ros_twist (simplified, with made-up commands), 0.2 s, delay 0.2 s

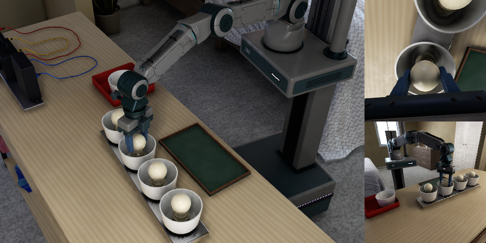R 747 222 108, 1 1 -100, -89 -46 -1, 54. Camera 1051 1220 1087, -32 -69 -65, -91 42 0

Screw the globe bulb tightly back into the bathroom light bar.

twist: {linear: {x: 0.002, y: 0.000, z: -0.002}, angular: {x: 0.02, y: -0.01, z: -1.98}}
gripper: {position: 0.050}
